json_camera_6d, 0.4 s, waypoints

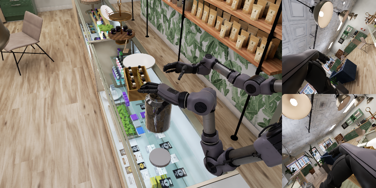R 189 -129 1363, -74 55 -40, -67 -62 41, 96, tips 15 -12 123, 26 105 124, 5 106 125, -16 106 122, -40 102 103. L 41 27 944, -70 44 56, 53 85 0, 96, tips 15 12 123, 26 -105 124, 5 -106 125, -16 -106 122, -40 -102 103. Base. Camera 1969, -2 -79 -62
{"right": {"position": [0.189, -0.129, 1.363], "rotation": [0.023, -0.569, -0.822, -0.675, -0.615, 0.407], "gripper": 0.096, "thumb": [0.015, -0.012, 0.123], "index": [0.026, 0.105, 0.124], "middle": [0.005, 0.106, 0.125], "ring": [-0.016, 0.106, 0.122], "little": [-0.040, 0.102, 0.103]}, "left": {"position": [0.041, 0.027, 0.944], "rotation": [0.477, -0.298, 0.827, 0.531, 0.847, -0.001], "gripper": 0.096, "thumb": [0.015, 0.012, 0.123], "index": [0.026, -0.105, 0.124], "middle": [0.005, -0.106, 0.125], "ring": [-0.016, -0.106, 0.122], "little": [-0.040, -0.102, 0.103]}, "base": [0.000, 0.000, 0.000]}

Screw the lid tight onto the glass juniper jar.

{"right": {"position": [0.231, -0.104, 1.374], "rotation": [-0.160, -0.627, -0.763, -0.808, -0.361, 0.466], "gripper": 0.096, "thumb": [0.015, -0.012, 0.123], "index": [0.026, 0.105, 0.124], "middle": [0.005, 0.106, 0.125], "ring": [-0.016, 0.106, 0.122], "little": [-0.040, 0.102, 0.103]}, "left": {"position": [0.074, 0.115, 0.984], "rotation": [0.515, -0.527, 0.676, 0.815, 0.546, -0.195], "gripper": 0.096, "thumb": [0.015, 0.012, 0.123], "index": [0.026, -0.105, 0.124], "middle": [0.005, -0.106, 0.125], "ring": [-0.016, -0.106, 0.122], "little": [-0.040, -0.102, 0.103]}, "base": [0.000, 0.000, 0.000]}
